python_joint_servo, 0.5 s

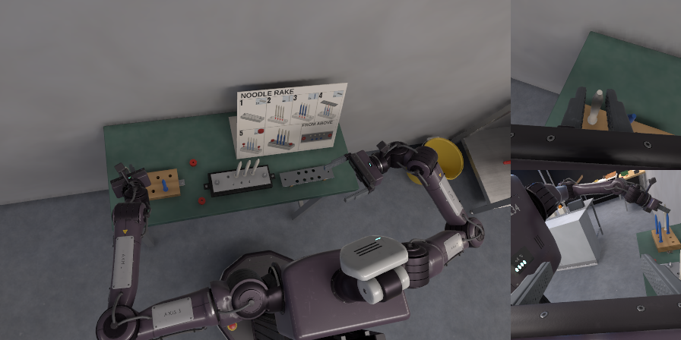R joints 26 69 -12 124 -56 58 -107, 341 -107 358, -27 95 -18, 94 22 -25, 110. L joints 111 100 -123 107 -31 -23 -78, 524 533 146, 71 22 -67, 30 -95 1, 24. Torso joints 736. Base. Camera 86 350 1334, 31 -20 -93, -16 -97 16
right.servo_j([0.462, 1.201, -0.209, 2.168, -0.983, 1.017, -1.871])
right.gripper.move(0.110)
left.servo_j([1.936, 1.744, -2.154, 1.871, -0.546, -0.405, -1.362])
left.gripper.move(0.024)
torso.move(0.736)
base.move(0.000, 0.000, 0.000)

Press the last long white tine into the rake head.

right.servo_j([0.464, 1.200, -0.211, 2.167, -0.983, 1.017, -1.871])
left.servo_j([1.935, 1.741, -2.154, 1.873, -0.546, -0.409, -1.358])
